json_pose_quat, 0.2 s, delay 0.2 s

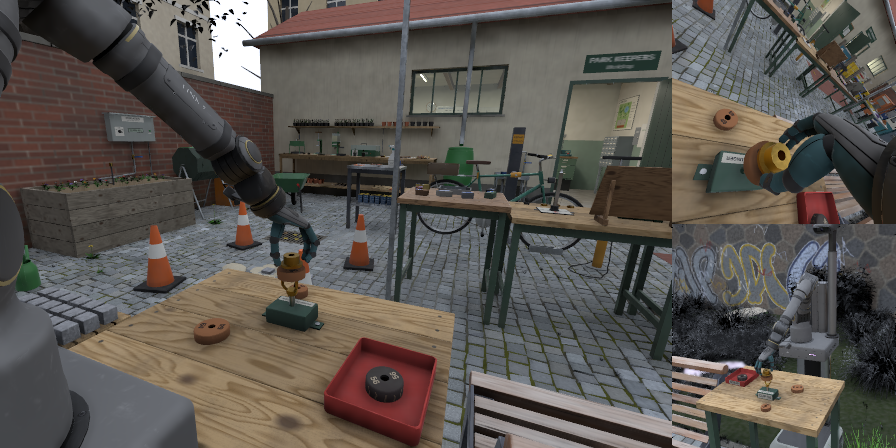R 523 5 136, -2 1 -100, 83 -55 -2, 47, tips 13 9 104, 18 69 105, 4 69 105. Base. Camera 0 -298 361, 90 36 -25, 38 -92 2
{"arm": {"position": [0.523, 0.005, 0.136], "rotation": [0.009, -0.880, -0.474, 0.006], "gripper": 0.047, "thumb": [0.013, 0.009, 0.104], "index": [0.018, 0.069, 0.105], "middle": [0.004, 0.069, 0.105]}, "base": [0.000, 0.000, 0.000]}

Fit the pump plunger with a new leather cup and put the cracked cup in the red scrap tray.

{"arm": {"position": [0.523, 0.007, 0.139], "rotation": [0.006, -0.790, -0.614, -0.002], "index": [0.018, 0.070, 0.105]}}
